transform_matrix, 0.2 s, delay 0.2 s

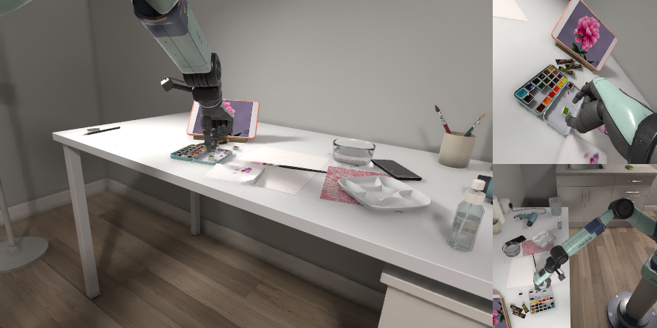R 447 616 784, 0 0 -100, 39 92 0, 17, tips 15 25 124, 15 69 125, 6 43 74, -10 40 66, -21 39 60. Camera 390 -220 1019, 18 93 -33, 98 -17 4
matrix: -0.922 0.388 0.000 0.447 0.388 0.922 0.000 0.616 -0.001 0.000 -1.000 0.784; gripper: 0.017; thumb: 0.015 0.025 0.124; index: 0.015 0.069 0.125; middle: 0.006 0.043 0.074; ring: -0.010 0.040 0.066; little: -0.021 0.039 0.060

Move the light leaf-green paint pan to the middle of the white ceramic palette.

matrix: -0.921 0.389 0.002 0.448 0.389 0.921 0.000 0.615 -0.001 0.001 -1.000 0.779; gripper: 0.006; thumb: 0.015 0.031 0.123; index: 0.015 0.064 0.124; middle: 0.006 0.043 0.073; ring: -0.010 0.040 0.065; little: -0.021 0.039 0.058
